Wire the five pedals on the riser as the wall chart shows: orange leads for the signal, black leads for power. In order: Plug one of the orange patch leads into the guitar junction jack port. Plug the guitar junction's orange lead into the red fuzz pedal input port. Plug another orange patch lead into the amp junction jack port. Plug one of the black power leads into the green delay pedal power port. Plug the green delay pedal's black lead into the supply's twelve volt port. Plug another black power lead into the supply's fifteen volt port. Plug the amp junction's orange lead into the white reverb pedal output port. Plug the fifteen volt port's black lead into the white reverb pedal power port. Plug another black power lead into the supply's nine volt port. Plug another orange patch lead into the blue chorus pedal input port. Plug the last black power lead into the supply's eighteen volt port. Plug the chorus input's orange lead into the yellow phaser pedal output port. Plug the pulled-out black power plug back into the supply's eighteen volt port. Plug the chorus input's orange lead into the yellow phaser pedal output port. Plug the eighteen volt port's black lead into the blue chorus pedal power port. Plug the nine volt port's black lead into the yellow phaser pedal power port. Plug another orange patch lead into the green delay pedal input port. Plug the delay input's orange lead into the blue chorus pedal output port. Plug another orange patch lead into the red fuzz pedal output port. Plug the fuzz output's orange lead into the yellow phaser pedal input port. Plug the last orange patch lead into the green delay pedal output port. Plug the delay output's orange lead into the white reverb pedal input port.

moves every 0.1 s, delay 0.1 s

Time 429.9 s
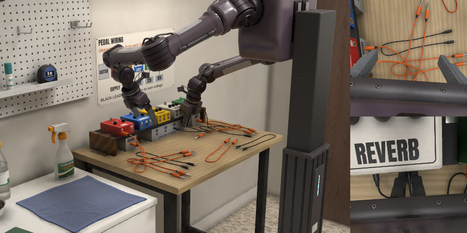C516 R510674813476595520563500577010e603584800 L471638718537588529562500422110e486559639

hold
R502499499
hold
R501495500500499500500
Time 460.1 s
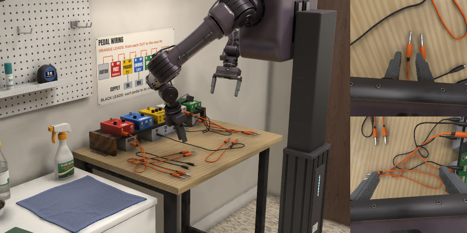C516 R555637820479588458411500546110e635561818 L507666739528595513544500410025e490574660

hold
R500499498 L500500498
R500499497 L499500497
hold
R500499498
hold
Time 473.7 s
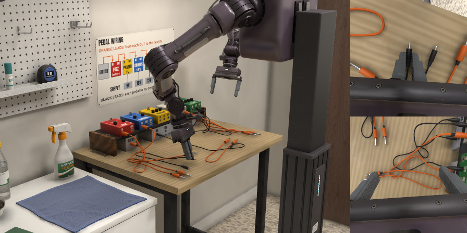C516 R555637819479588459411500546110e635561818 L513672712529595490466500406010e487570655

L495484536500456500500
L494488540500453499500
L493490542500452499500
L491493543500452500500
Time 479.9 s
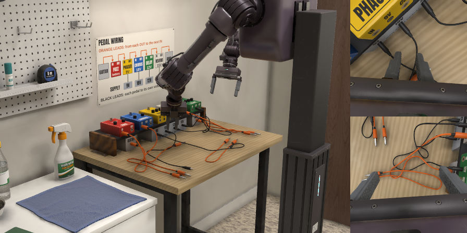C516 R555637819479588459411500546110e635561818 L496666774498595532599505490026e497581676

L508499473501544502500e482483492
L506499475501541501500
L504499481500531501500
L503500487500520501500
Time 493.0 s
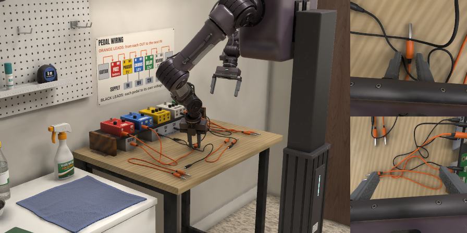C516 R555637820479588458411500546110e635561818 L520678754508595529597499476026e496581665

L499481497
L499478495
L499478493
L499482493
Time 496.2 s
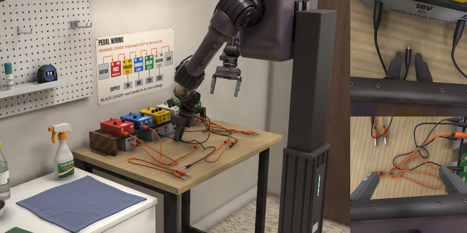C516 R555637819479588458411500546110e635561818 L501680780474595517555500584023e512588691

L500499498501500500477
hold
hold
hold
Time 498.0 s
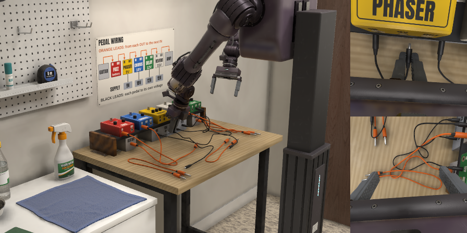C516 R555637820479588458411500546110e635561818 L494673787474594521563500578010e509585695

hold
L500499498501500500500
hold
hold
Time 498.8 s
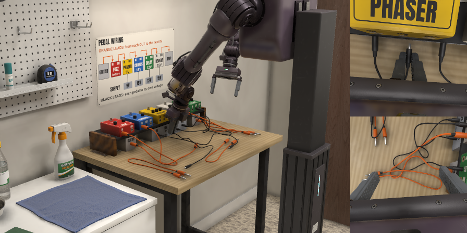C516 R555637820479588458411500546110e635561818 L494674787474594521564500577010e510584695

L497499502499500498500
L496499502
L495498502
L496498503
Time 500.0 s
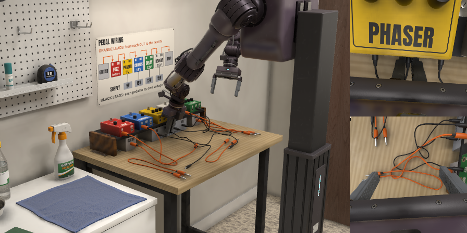C516 R555637819479588458411500546110e634561818 L491674790477595518564501577010e511582701

L496498503
L499499501
L501499499
L502499498e497499498
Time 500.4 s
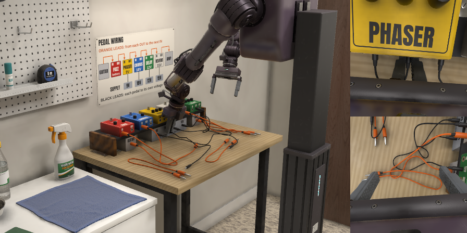C516 R554637820479588458411500546110e634561818 L491674790476595519563500577009e511583700

L503499498
hold
hold
L502499498500501500510
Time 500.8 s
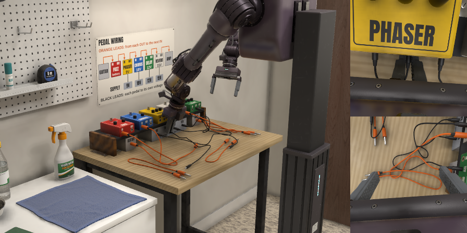C516 R555637820479588458411500546110e635561818 L491674790475595520563500577009e510582699

L502499498500501499508
hold
hold
L501496497
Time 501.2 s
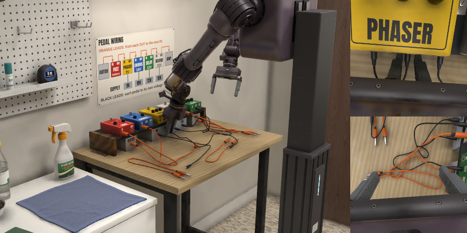C516 R555637820479588458411500546110e635561818 L491674790476595520564500577017e510582699

L501491497
L504486491500506500500
L510482481500514499500
L517484468499524499500
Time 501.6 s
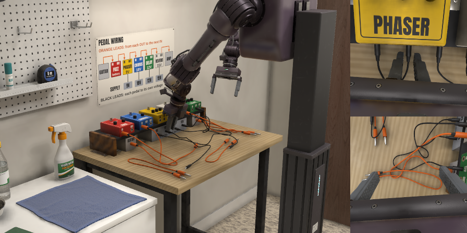C516 R555637820479588458411500546110e635561818 L494668786479595522572500570017e506583692

L525491456497534498503
L530497447496540498500e478493458
L532500444496543499500e478488460
L531501445496543499500
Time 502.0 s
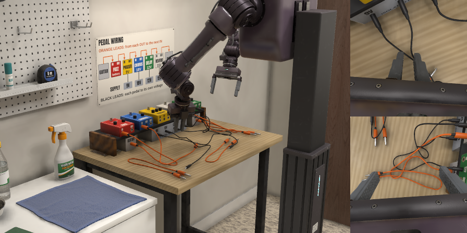C516 R555637819479588458411500546110e635561818 L506666764494596526598501519017e496581672

L530501446496542499500
L525501454496535499500
L517501468497524500500
L509500482499514500500
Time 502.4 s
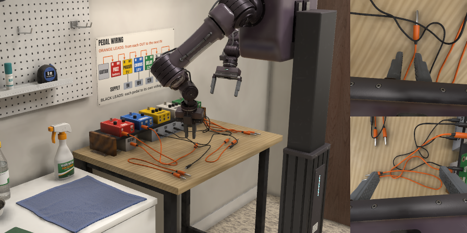C516 R555637819479588458411500546110e635561818 L516666745507598520595500468020e492577661

L504500492
hold
hold
hold
L501508503
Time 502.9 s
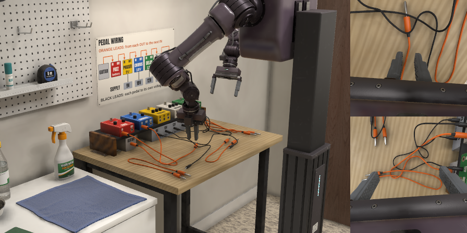C516 R555637820479588458411500546110e635561818 L517666744508598520593500464020e492576660

L503517507
L505523508499500500500
L504524507
L502519504
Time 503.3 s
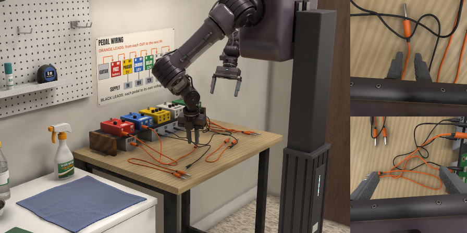C516 R555637819479588458411500546110e635561818 L518675747508598518593499464020e495580665

L500513500
L500508498
L500504498
L500502498
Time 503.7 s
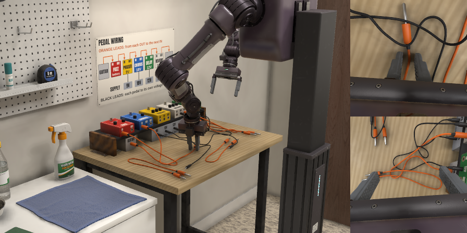C516 R555637819479588458411500546110e635561818 L519680747508598519593499464020e496581666

L501500499
hold
hold
L500500499500500500479
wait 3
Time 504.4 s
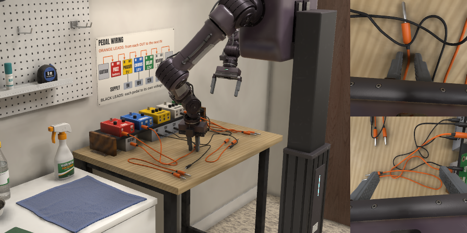C516 R555637820479588458411500546110e635561818 L519680747508598518593499464020e496581666

hold
hold
hold
hold
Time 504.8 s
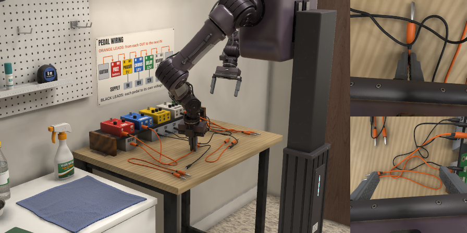C516 R555637820479588458411500546110e635561818 L518680748508598518593499464003e496581666

hold
hold
hold
hold
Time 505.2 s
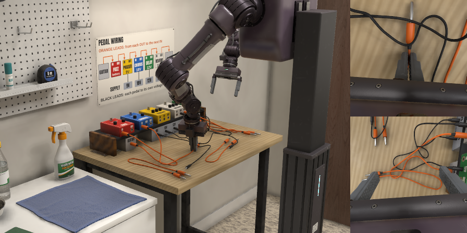C516 R555637820479588458411500546110e635561818 L519680748508598518593500464003e496581666

hold
L498497495501501500500
L495495489501502500500
L490494481500504500500
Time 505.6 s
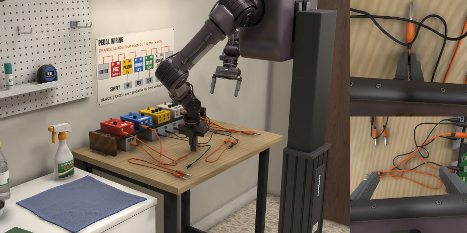C516 R555637820479588458411500546110e635561818 L518680746508598519593500463003e495580664

L486495474500505500500e489487483
L483497469500506500500
L482498467500506500500
L482499468500506500500
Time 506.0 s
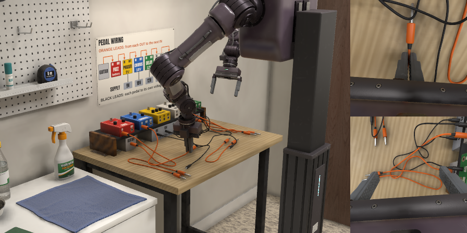C516 R555637819479588458411500546110e635561818 L512678735509598518590500456003e491574654

L484500469500506500500
L487501476500505500500
L492502485500503500517
L497502492
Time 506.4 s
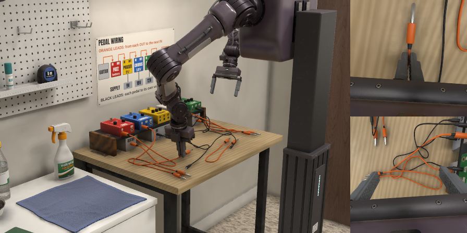C516 R555637819479588458411500546110e635561818 L505678723511598517586500449003e490570647

hold
L500499499
hold
hold
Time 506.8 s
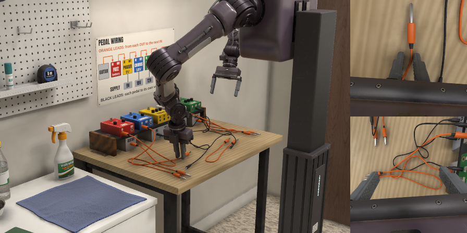C516 R555637819479588458411500546110e635561818 L504679722511598517586500448020e490570646

L500499499
L500494499501500500500
L500487498502500499500
L499479497503500498500
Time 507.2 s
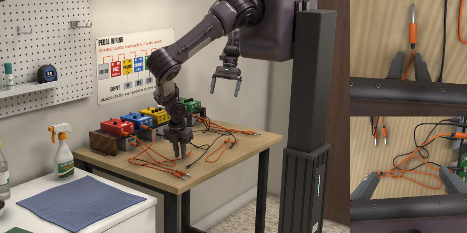C516 R555637819479588458411500546110e635561818 L504677722511598518586500448020e489569644

L498475496505500497500
L498478496506500497500
L499485495505500497500
L499492497
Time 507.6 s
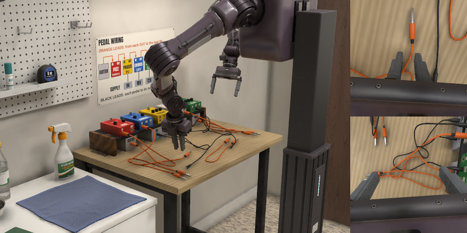C516 R555637819479588458411500546110e635561818 L503667720515596525586500448020e489563637

hold
hold
hold
L504500503500499500506
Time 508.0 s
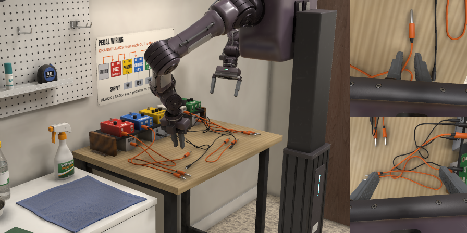C516 R555637819479588458411500546110e635561818 L503666720516595526586500448020e489562637

L508499508500497500500
L510499512500495500500
L512500513500495500500
L511500512500496500500
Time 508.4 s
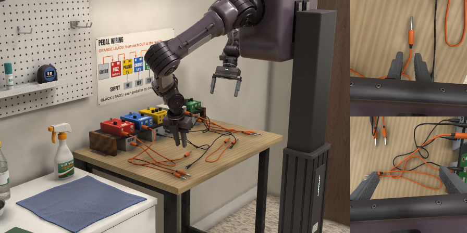C516 R555637819479588458411500546110e635561818 L506666724515595527588500453022e489565640

L508499509500496500500
L504499504
hold
L501500499
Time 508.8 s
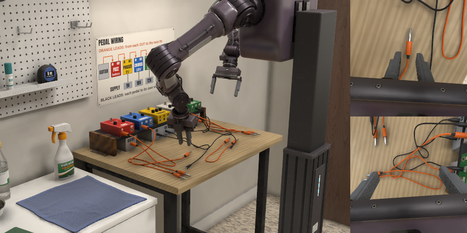C516 R555637819479588458411500546110e635561818 L509666728514595527590499457026e490567641

hold
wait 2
L502508502e499503506
L503518504501500500500e501508511
L503524504
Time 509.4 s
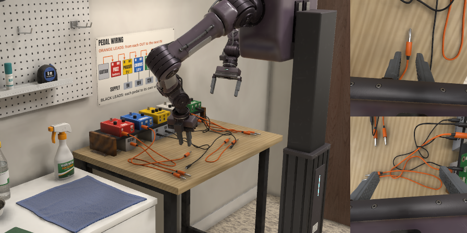C516 R555637819479588458411500546110e635561818 L510669729514595527590499457026e490569644

L503526504
L502521502
L500512500
L500505498
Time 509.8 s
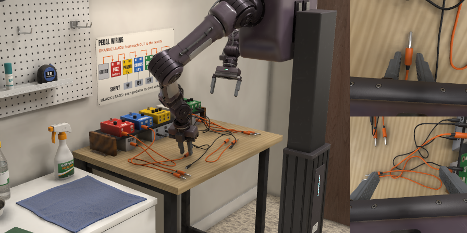C516 R555637820479588458411500546110e635561818 L511679731514595528590499457026e492573647

hold
L501500499
L500500499500499501474
hold
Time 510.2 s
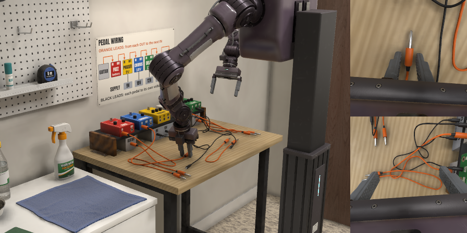C516 R555637819479588458411500546110e635561818 L510680730513595528590500457026e492573647

hold
hold
hold
hold
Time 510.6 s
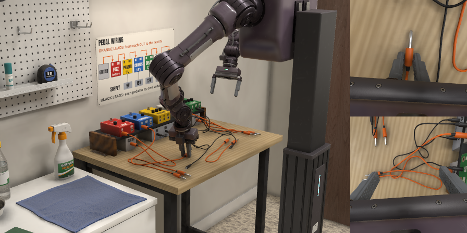C516 R555637819479588458411500546110e635561818 L510680730513595528591500458014e492573647

hold
hold
L501494500
L500488502500499500500
L499479508500494500500
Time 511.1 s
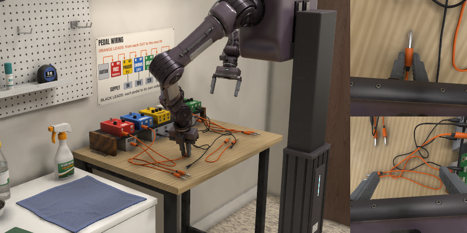C516 R555637819479588458411500546110e635561818 L511678731513595528591500458013e492572647

L498471517501488500500
L497468529500480500500
L495470541500473499500
L494475549500467500500e503514536
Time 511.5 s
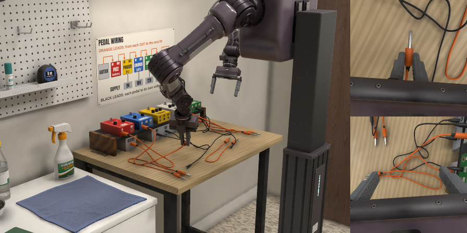C516 R555637819479588458411500546110e635561818 L509666741506595530598500481013e491574651

L493480553500463500500
L493483554500462500500
L493485553500462500500
L493487551501463501500
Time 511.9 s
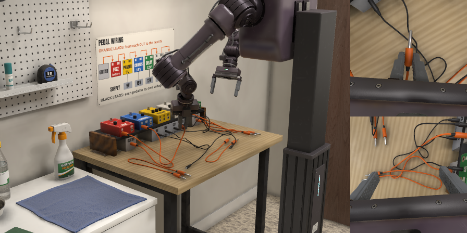C516 R555637820479588458411500546110e635561818 L506658765489595529593500536013e498582673

L493491547501466501500
L493500536500474500500
L493507525500483500500
L494509514501491500500
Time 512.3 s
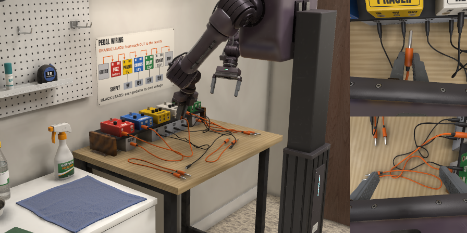C516 R555637820479588458411500546110e635561818 L503656784477595521568500573013e507584692

L496508504501496500500
L497504500
hold
hold
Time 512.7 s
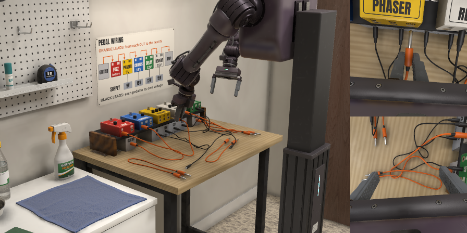C516 R555637819479588458411500546110e635561818 L501659787476595520563500577013e508584694

L501500498
hold
hold
hold
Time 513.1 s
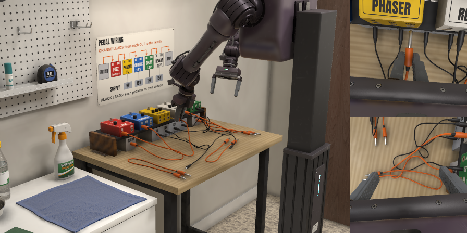C516 R555637820479588458411500546110e635561818 L501659787476595520563500577013e508584694

L501499497
hold
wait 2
L498499500
L496499501499500500500
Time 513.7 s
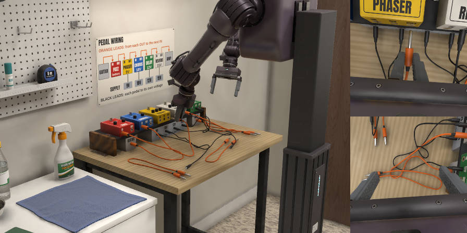C516 R555637820479588458411500546110e635561818 L501659787476595520564500577013e508584694

L495499503
L494499504
L492499505
L492499505e498492511
